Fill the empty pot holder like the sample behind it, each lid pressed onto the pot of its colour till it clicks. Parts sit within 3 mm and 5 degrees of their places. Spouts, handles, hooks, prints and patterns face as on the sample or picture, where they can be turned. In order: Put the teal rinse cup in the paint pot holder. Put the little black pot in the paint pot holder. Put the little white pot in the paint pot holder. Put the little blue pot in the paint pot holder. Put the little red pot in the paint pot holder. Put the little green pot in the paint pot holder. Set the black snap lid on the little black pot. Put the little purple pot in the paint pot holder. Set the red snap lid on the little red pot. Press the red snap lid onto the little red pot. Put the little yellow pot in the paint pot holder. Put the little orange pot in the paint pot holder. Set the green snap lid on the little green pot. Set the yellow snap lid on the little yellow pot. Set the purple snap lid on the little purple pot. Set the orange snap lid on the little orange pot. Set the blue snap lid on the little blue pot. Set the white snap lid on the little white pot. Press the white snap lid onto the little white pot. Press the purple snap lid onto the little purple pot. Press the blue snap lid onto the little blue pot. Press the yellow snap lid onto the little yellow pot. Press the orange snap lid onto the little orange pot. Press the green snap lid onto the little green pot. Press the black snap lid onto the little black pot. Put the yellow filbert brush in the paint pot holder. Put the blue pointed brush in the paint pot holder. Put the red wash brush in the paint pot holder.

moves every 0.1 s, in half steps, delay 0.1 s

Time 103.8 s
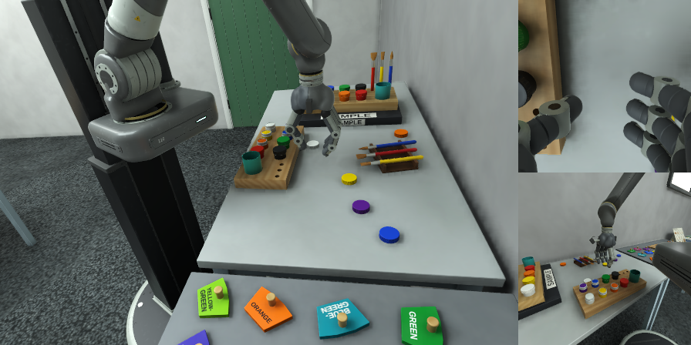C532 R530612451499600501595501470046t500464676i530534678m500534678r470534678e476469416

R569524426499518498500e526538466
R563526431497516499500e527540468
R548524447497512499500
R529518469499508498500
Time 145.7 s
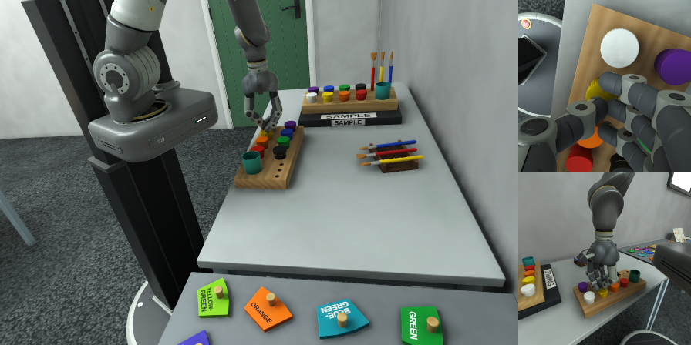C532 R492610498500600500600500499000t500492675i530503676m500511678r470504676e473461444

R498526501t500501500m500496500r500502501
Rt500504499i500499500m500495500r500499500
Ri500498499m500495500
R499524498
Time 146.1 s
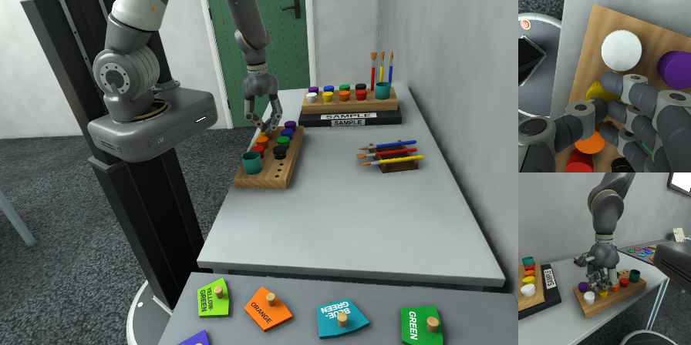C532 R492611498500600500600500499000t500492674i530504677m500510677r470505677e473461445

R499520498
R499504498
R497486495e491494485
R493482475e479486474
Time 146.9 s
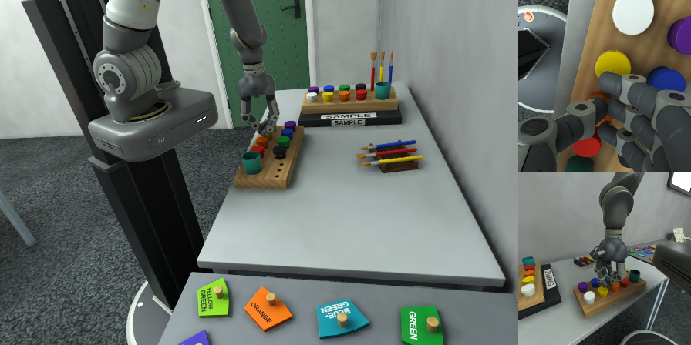C532 R489608486500600500600500499000t500492675i530502676m500511679r470504677e465456437

R495514480
R499526494t500502499i500501500m500495498r500501500
R500532500t500499500i500503501m500497499r500503501
R497526499
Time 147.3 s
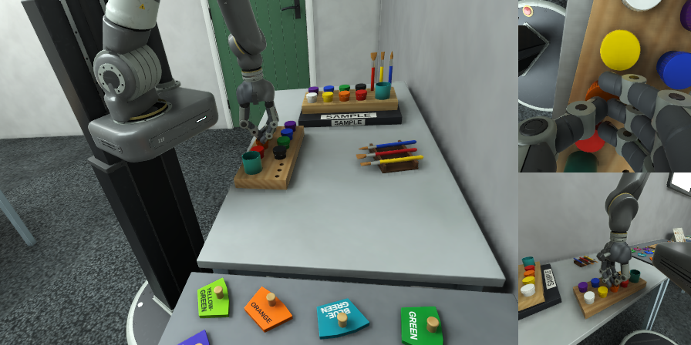C532 R488611483500600500600500499000t500492674i530503677m500510677r470505677e467457438

Rt500502500i500501500m500496500r500501500
Rt500505499i500498499m500494500r500498499
hold
R499520498
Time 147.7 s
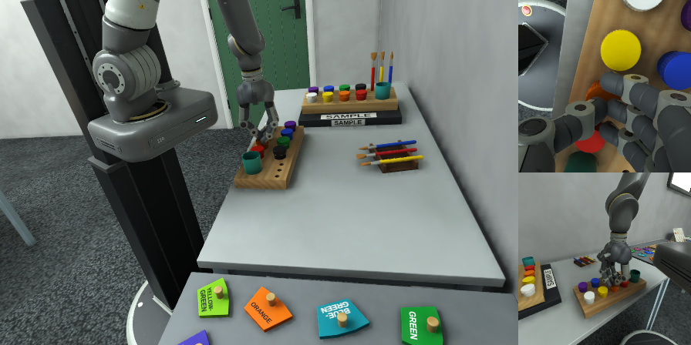C532 R488611483501600500600499499000t500492674i530503676m500510677r470505677e467457438

R499504498i500499500
R504486498
R523482493
R549486486
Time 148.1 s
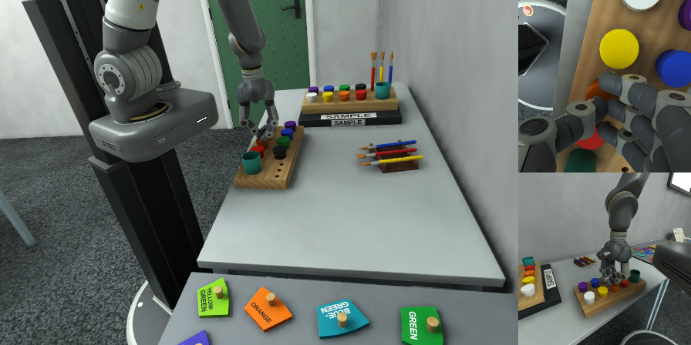C532 R490609483500600500600500499000t500492675i530503676m500511679r470504677e465457436

R568496481
R575502480
R550506485
R522514494
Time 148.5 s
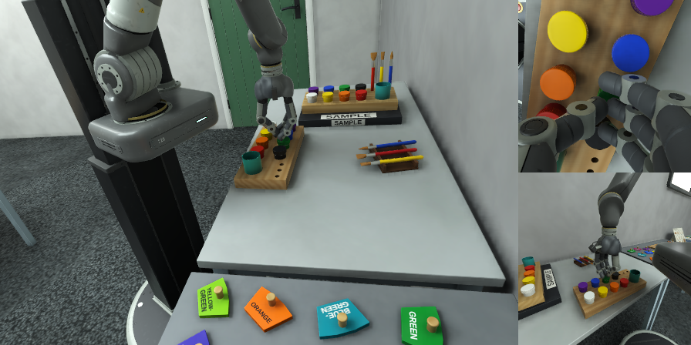C532 R504609479499600500600501499000t500492675i530503676m500511679r470504677e470461430

R504524500t500502499i500501500m500495498r500501500e523516502
R502530499t500500501i500503501m500497499r500502501e525516506
R499526498t500501500i500502501m500497500e520512506
Rt500504499i500499500m500496499r500499500e516512506
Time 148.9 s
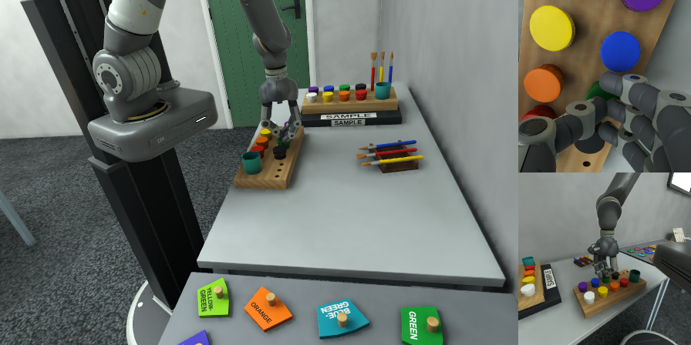C532 R505611479500600500600500499000t500492674i530504677m500510677r470505677e473462431

Rt500505498m500495499
hold
R499522498
R499504498
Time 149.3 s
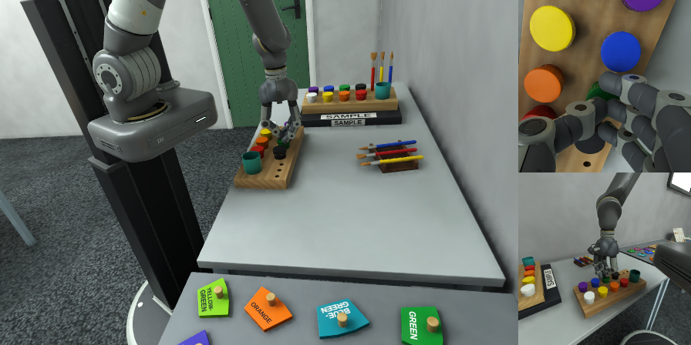C532 R505611479500600500600500499000t500492674i530503677m500510677r470504677e473462431

R497486495
R492482473
R486486451
R484496441
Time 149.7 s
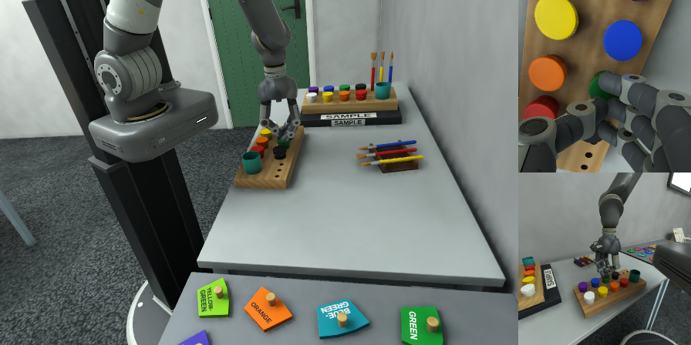C532 R503608473500600500600500499000t500492674i530503677m500511678r470504677e467459428

R484500443
R488506461
R493514481
R499526494t500502499i500501500m500495498r500501500
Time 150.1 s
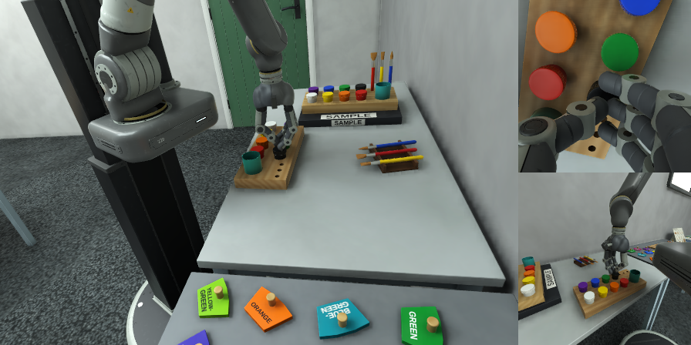C532 R501610464500600500600500499000t500492674i530503677m500511678r470504677e464458424

R501532497t500500501i500502501m500496499r500502501
R497524499t500501500r500502500
R497524499t500504500i500499500m500495500r500499500
Rt500504499r500498499
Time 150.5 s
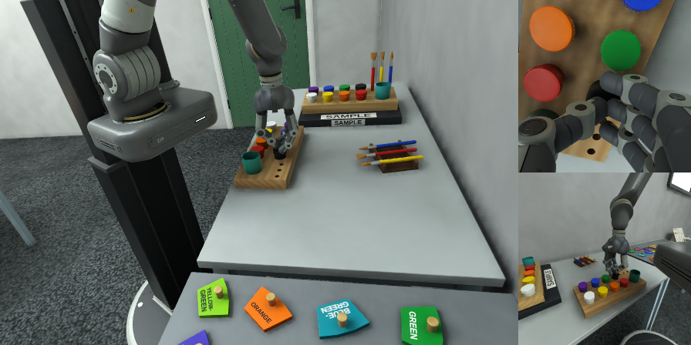C532 R501611464500600500600500499000t500492674i530504677m500510677r470505677e466459425

hold
R497522499
R497508499e506506493
R501492497500498500500e492498488
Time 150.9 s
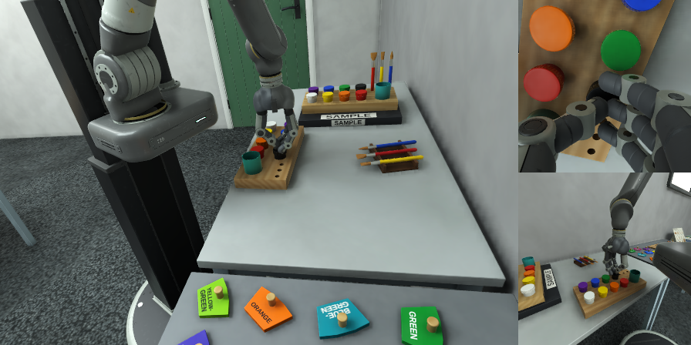C532 R501611464500600500600500499000t500492674i530503677m500510677r470504676e465459425

R511482495504484498500e484496481
R522478494506468495500m500494498e482498471
R528484489507456492500
R530490488508448489500t500505498
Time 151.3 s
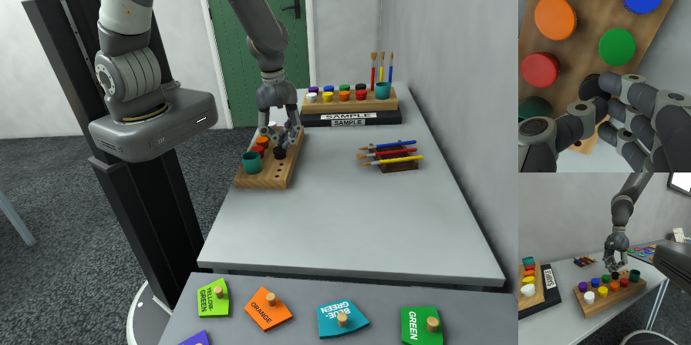C532 R505607463504600504598496521000t500492674i530503677m500511679r470504676e461458419

R530492488509446487500
R532494487508446485500
R532496487507446486500t500502499i500501500m500495498r500501500
R532498489506446484500t500500501i500502501m500497499r500503501
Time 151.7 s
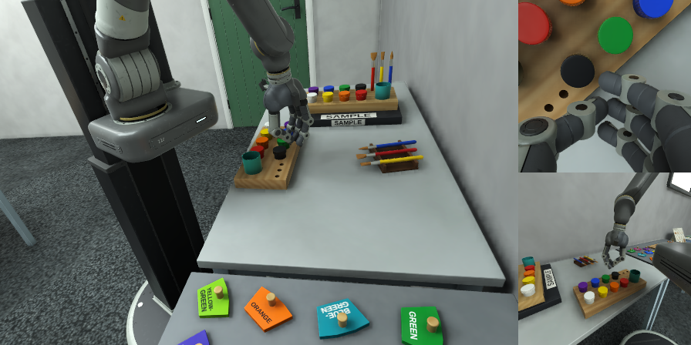C532 R512606460510599513580484558000t500492674i530503677m500511679r470504676e459462407

R531498490505446482500t500499500
R530496488504446480500
R532496487503448479500i500501500e491534438
R532498487503448479500e493538437
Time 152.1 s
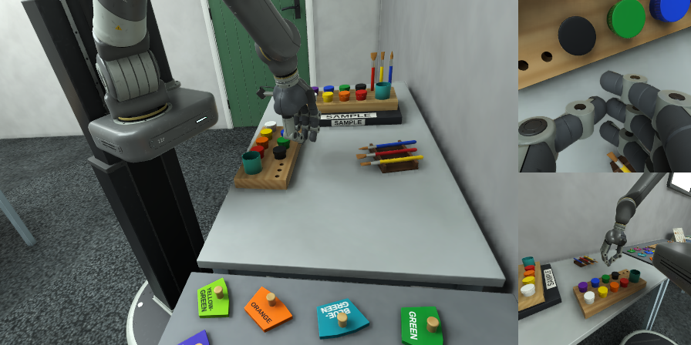C532 R520605458517596522546472584000t500490675i530504678m500511679r470506677e458468395

R532500487502448477500t500502500m500497499e492538444
R532498489500448476500e491540447
R531498490499450474500
R530500488499450474500
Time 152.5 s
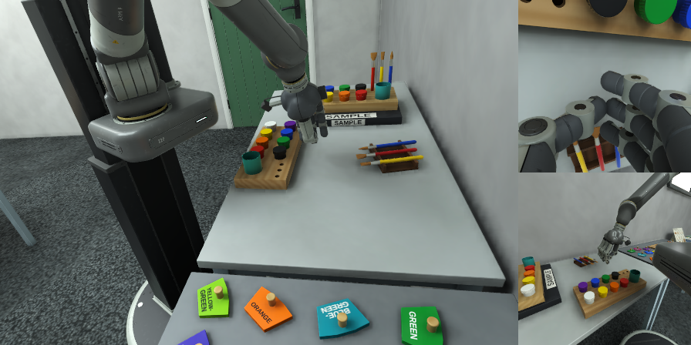C532 R527604456524592531504467594000t500490675i530505678m500511679r470506677e456477382

R532500487498450472500
R532500487498452472500
R530500488495452471500
R532502487495454469500
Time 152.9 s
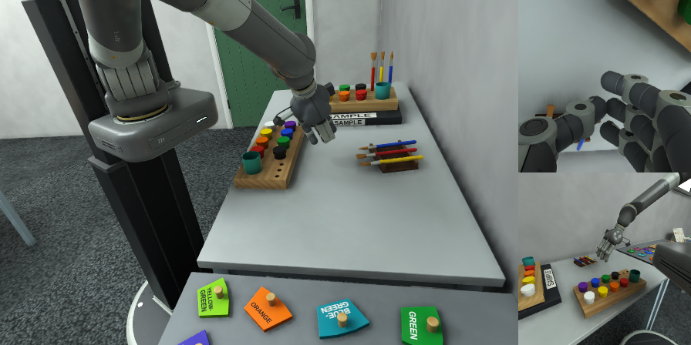C532 R534604454529587539462473588000t500491675i530505678m500511679r470506677e453488371

R529504491496460473500
R523508492496470478500
R513506494496484486500
R504502498
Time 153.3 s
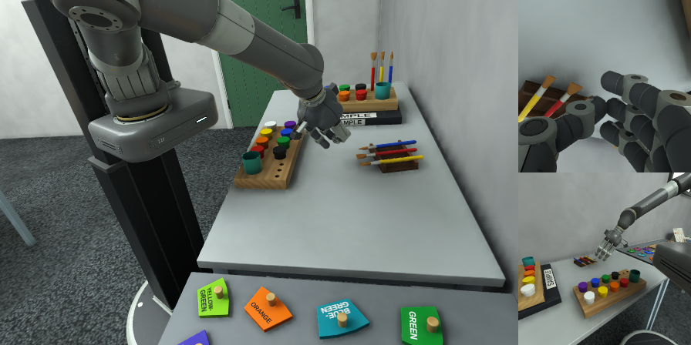C532 R539605452533583544439484577000t500491675i530505678m500511679r470506677e452497366

R500500500500500500500
R500500500
hold
Rt500501500i500501500
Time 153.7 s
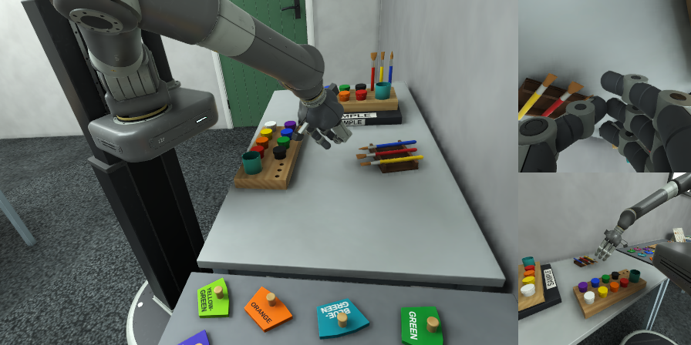C532 R539605452533583544439484577000t500491675i530505678m500511679r470506677e452497366

Rt500491503i500517506m500509503r500517506
Rt500465509i500555508m500528507r500556508
Rt500436506i500596492m500551506r500595492
Rt500435500i500594478m500559499r500592478
Rt500449493i500560477m500552493r500559477
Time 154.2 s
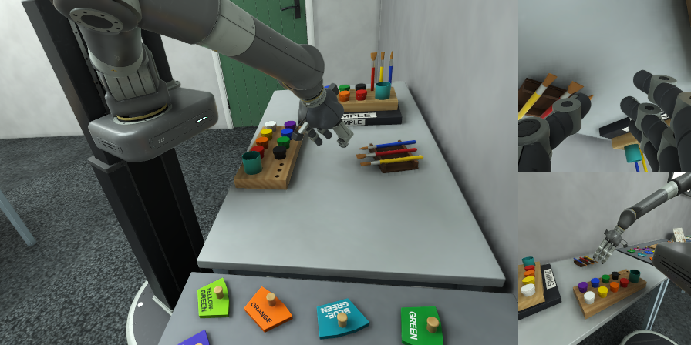C532 R539605452533583544439484577074t500450685i530576683m500548686r470578683e453497366

Rt500471492m500533492r500524486
Rt500485495i500514489r500514489
Rt500491497
R500498500t500498498m500498499
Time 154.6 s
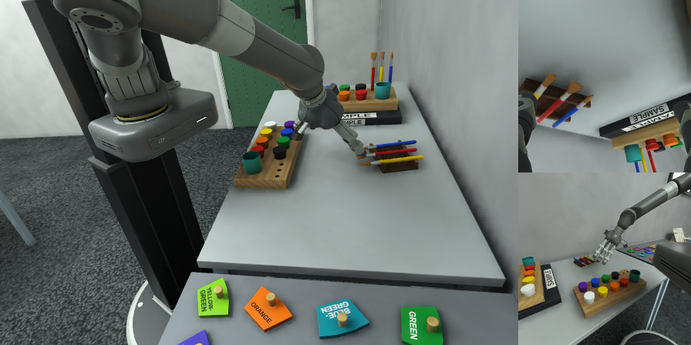C532 R539605452533583544439484577152t500412677i530620661m500589679r470621661e453497366

R504496498t500509499m500489500
R507494497m500488500
R514496496500506500500t500510499m500489500
R520500495498514501500t500508499m500489499
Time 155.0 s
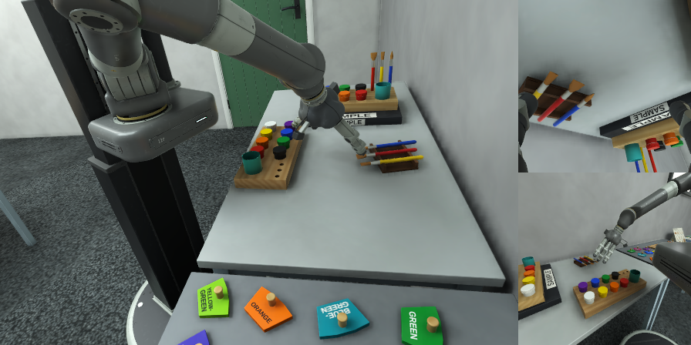C532 R540605451534583544439484578136t500419677i530624657m500578679r470625657e453496366

R522504494498516501500t500507500m500489500
R522506494498516501500t500506500m500489500
R521508492498518501500t500507500m500488500e523472531
R522510494497518499500t500507500m500489500
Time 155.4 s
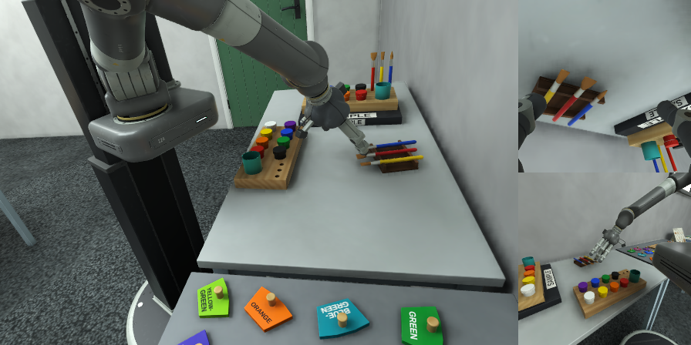C532 R545606450538584538450484585114t500427676i530624657m500564678r470625657e458490372

R522510494497518499500t500508500m500489500
R520508495499518498500t500508500m500488500
R519508493499518498500t500509500m500488500
R519508493500518500500t500509500m500488500e521488526
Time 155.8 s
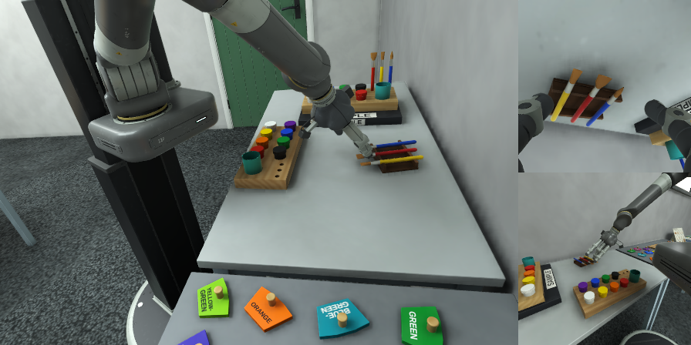C532 R550608449543584532462485591091t500435676i530624657m500550678r470625657e463484380

R522510494500518500500t500510500m500488500e519502511
R522510494499516498500t500510500m500488500e515516499
R521510492499516498500t500509500m500488500e512524488
R519510493501518497500t500510500m500488500e511532481
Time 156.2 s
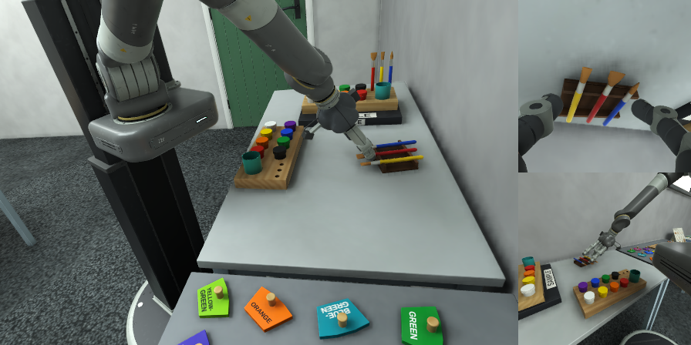C532 R555610447548584526474485595067t500446676i530624657m500536678r470625657e467487381

R520512495500518496500t500511500m500487500
R522512494500518496500t500512500m500494500
R522512494501518497500t500512499m500494499
R519512493501518497500t500513499
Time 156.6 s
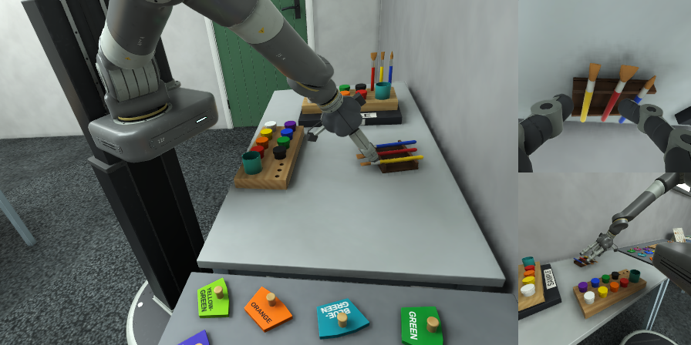C532 R560613446553583519487485598042t500458677i530624657m500524678r470625657e470494377

R517512494500516496500t500513500m500497500
R515514495502516495500t500512500
R512512497t500501500m500499500
R508510498499504498500t500506498i500498502m500489497r500498502
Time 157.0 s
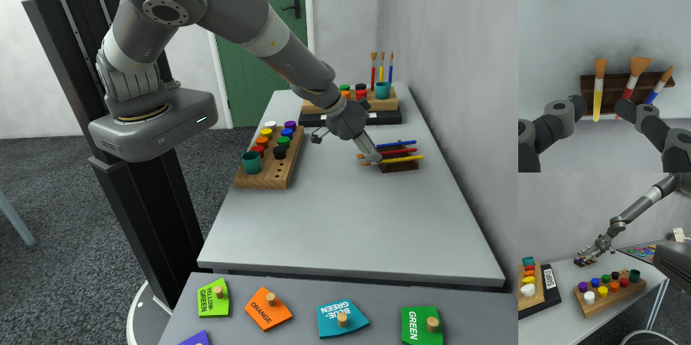C532 R564616444557581514499484599026t500472676i530624657m500521678r470625657e472501375

R503506501499502498500t500504500i500501500m500499500r500500499
Rt500505500
Rt500504500r500501499
Rt500504499i500499500m500494498r500502498
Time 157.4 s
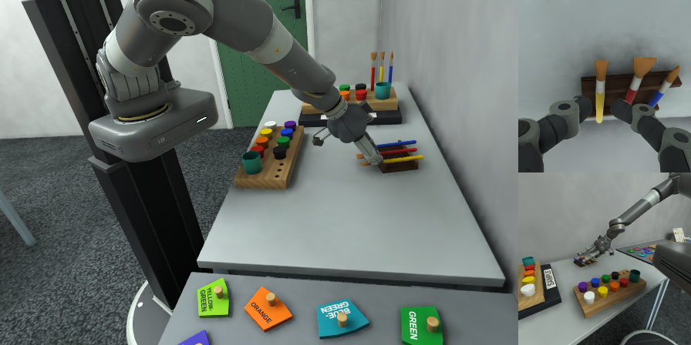C532 R564617444558581513500484599019t500476676i530624658m500518678r470621660e473502375

Rt500502500i500501499m500501500r500505496
R499510498i500503497
R499522498
R500528500r500501499
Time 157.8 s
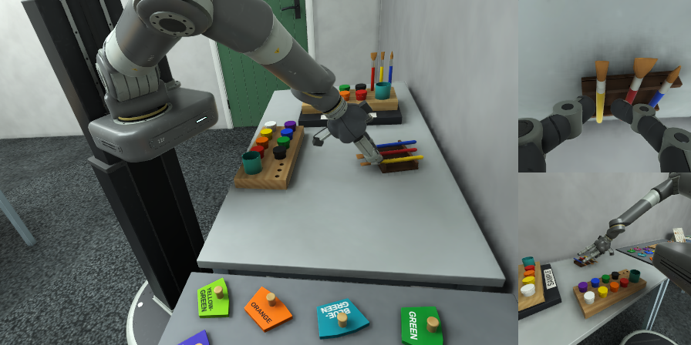C532 R564618444558581513500485599017t500478675i530622660m500518677r470624658e473503375

R500528500t500503500i500502498m500497500
R500522500t500504500m500496500
R500514500t500504500
Rt500504500i500503497m500496500
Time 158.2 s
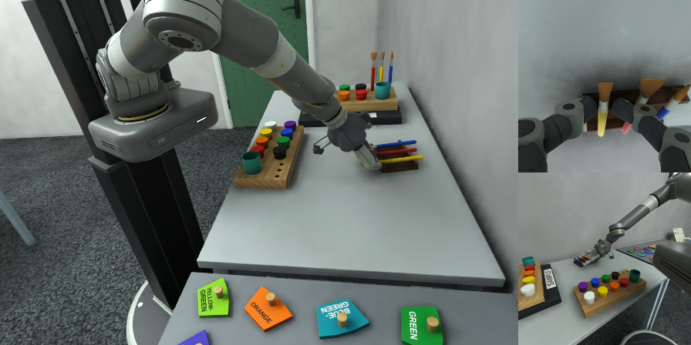C532 R564624444558581513500484599013t500480676i530621660m500516678r470625657e476509374

Rt500504500m500496500
Rt500504500m500496500
Rt500501500m500498499
Rt500503498i500502498m500494497r500497503
